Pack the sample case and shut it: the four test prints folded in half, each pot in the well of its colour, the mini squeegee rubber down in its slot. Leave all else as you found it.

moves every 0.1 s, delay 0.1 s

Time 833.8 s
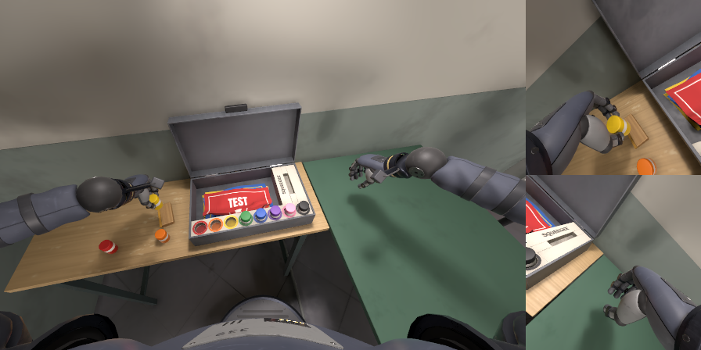C552 R581631348500600500464500593020t515529624i521565625m504564625r487565621l472566609e636565262 L417632330500600500527500404027t515476624i524433626m506433625r490458556l478458551e365561255 E500552

L550498487499508500500
L551499488499508500500
L551501489500508500500
L552501489500508500500
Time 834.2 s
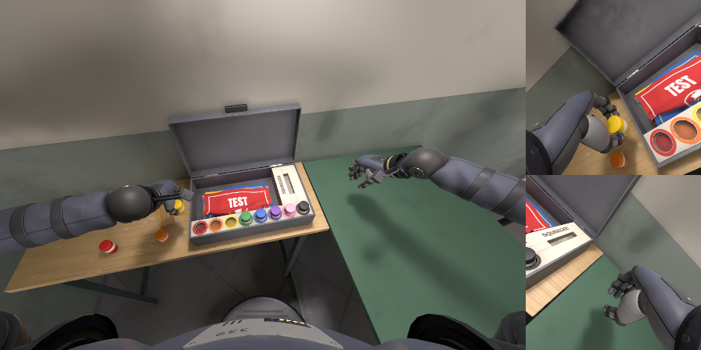C552 R581631348500600500464500593020t515529624i521565625m504564625r487565621l472566609e636565261 L439631324500600500517500401027t515476624i524433626m506433625r490458556l478458551e370568266 E500552

L552502489499508500500e528524538
L552504490499508500500e533524538
L550506493500506499500e537525534
L540510497500503499500e533522526
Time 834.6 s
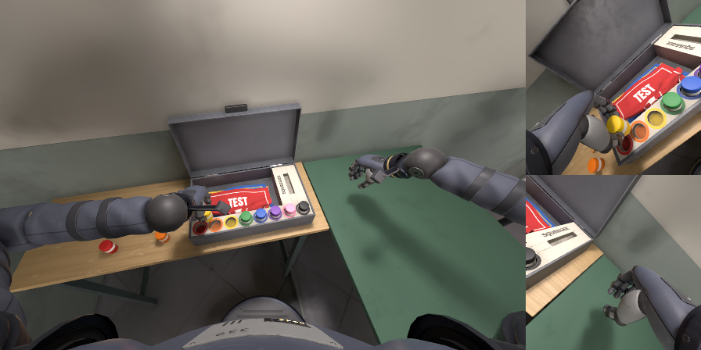C552 R581631348500600500464500593020t515529624i521565625m504564625r487565621l472566609e636565261 L461632320499600500505500400027t515476624i524433626m506433625r490458556l478458551e382579282 E500552

L528513501500501500500
L517512502
L510508502
L504504501
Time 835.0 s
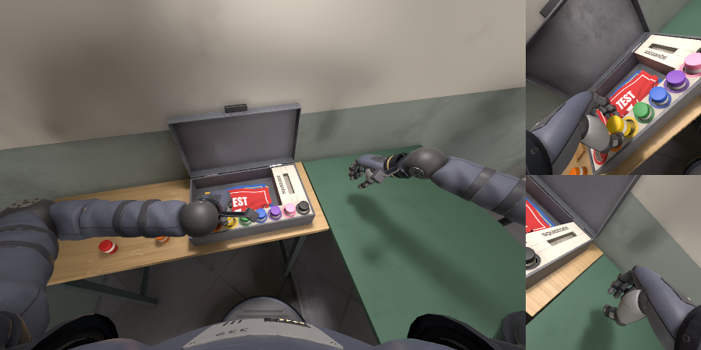C552 R581631348500600500464500593020t515529624i521565625m504564625r487565621l472566609e635565261 L475637319500600500502500400027t515476624i524433626m506433625r490458556l478458551e394588291 E500552

hold
L500500500
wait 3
L500501500
L500503500
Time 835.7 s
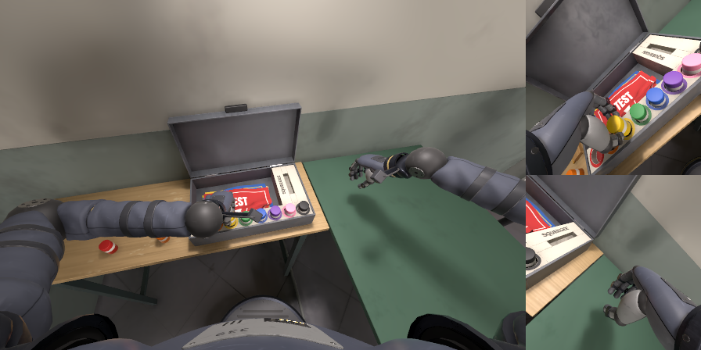C552 R581631348500600500464500593020t515529624i521565625m504564625r487565621l472566609e636565261 L476638320500600500502500400027t515476624i524433626m506433625r490458556l478458551e395588291 E500552

L500505500
L500506500
L500508500
L499509500
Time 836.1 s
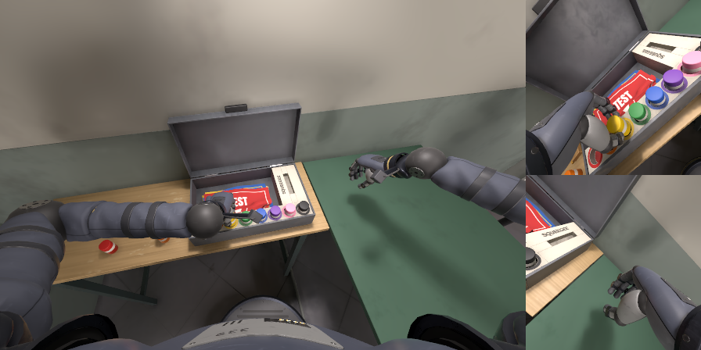C552 R581631348500600500464500593020t515529624i521565625m504564625r487565621l472566609e636565261 L476640320500600500502500400027t515476624i524433626m506433625r490458556l478458551e395589291 E500552

L499508500
L500507500
L500505500
L500503500
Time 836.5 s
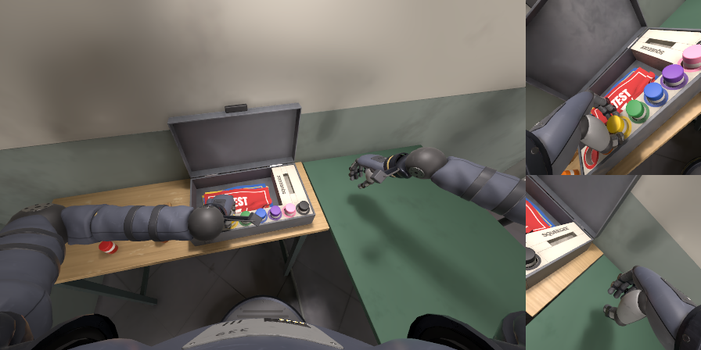C552 R581631348500600500464500593020t515529624i521565625m504564625r487565621l472566609e636565261 L476644320500600500502500400027t515476624i524433626m506433625r490458556l478458551e395590290 E500552

hold
hold
hold
Lt500494499i500504499m500503499
Lt501500500i500501500m500501500
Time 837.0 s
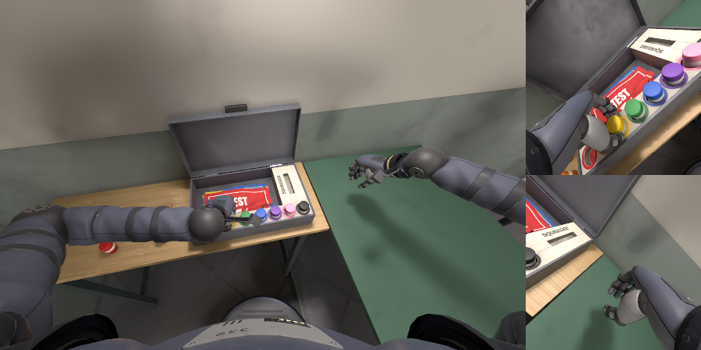C552 R581631348500600500464500593020t515529624i521565625m504564625r487565621l472566609e636565261 L476645320500600500502500400028t515476624i524433626m506433625r490458556l478458551e395591289 E500552

Lt500501500i500498500m500498500
Lt500502500i500497500m500497500
Lt500503500i500496500m500495500
Lt500507500i500491500m500492500r500501502l500501501
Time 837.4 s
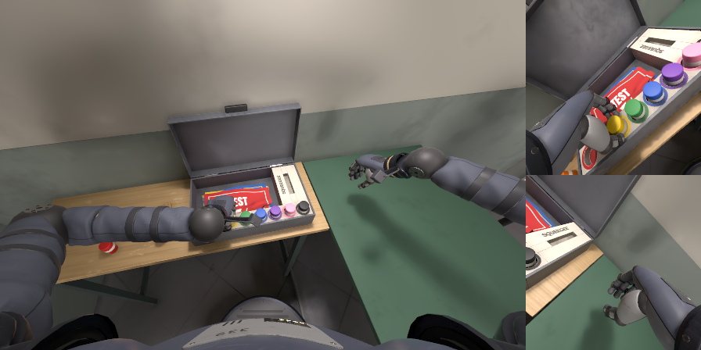C552 R581631348500600500464500593020t515529624i521565625m504564625r487565621l472566609e636565261 L476644320500600500502500400033t515479624i524430626m506430625r490458556l478458551e395591289 E500552

Lt500507500i500490500m500491500r500501506l501502505
Lm500493500r500500505l500502503
Lr500501503l501502505
Lr500500502l500501504
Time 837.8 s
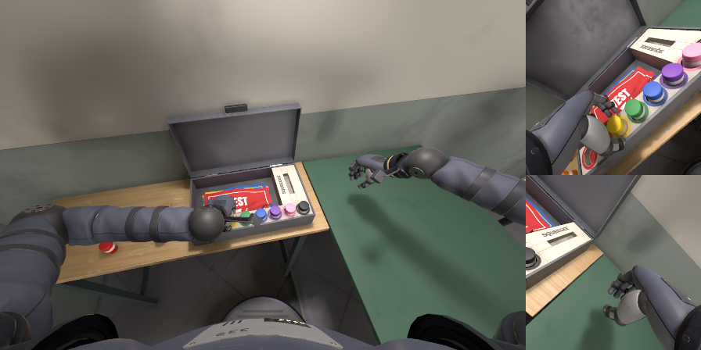C552 R581631348500600500464500593020t515529624i521565625m504564625r487565621l472566609e636565261 L476644320500600500502500400049t515485624i524421626m506421625r490459561l478460555e395591289 E500552

Lr500500502
Lr500500502
Lr500500502l501500502
Lr500500502
Lr500500502
hold
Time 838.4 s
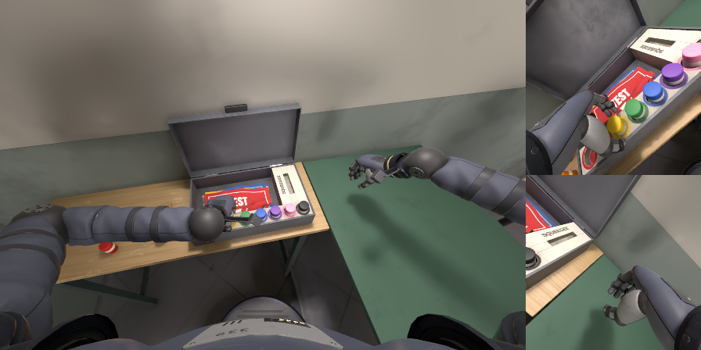C552 R581631348500600500464500593020t515529624i521565625m504564625r487565621l472566609e636565261 L476644320500600500502500400050t515486624i524420626m506421625r490459565l479461560e395591289 E500552

hold
L499496499t500502500i500498500m500498500
L499491499
L499485500m500498500
L497482500e496489504
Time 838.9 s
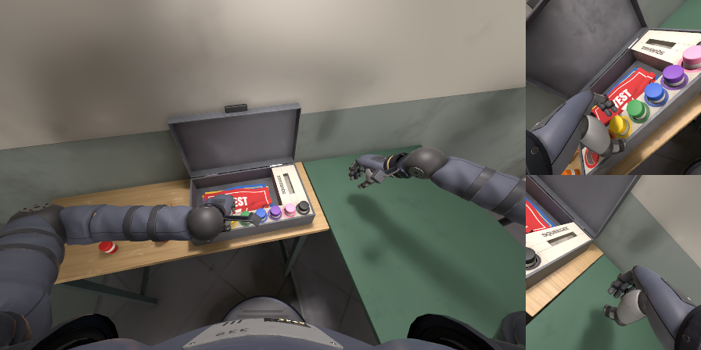C552 R581631348500600500464500593020t515529624i521565625m504564625r487565621l472566609e636565261 L475641320500600500502500400053t515487624i524419626m506419625r490459565l479461560e394589290 E500552

L488482498
L479485497500499500500
L471491495500497500500
L466496495500496500500
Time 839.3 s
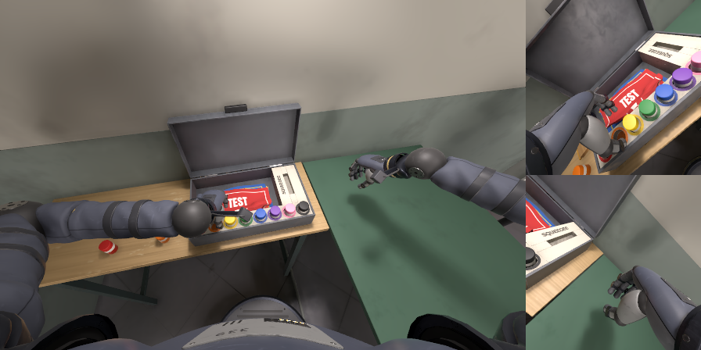C552 R581631348500600500464500593020t515529624i521565625m504564625r487565621l472566609e635565261 L467635319500600500504500400054t515487624i524419626m506419625r490459565l479461560e387584286 E500552

L463500494500496500500
L462501494500496500500
L460501494500496500500e471476466
L457502494500496500500e474472464
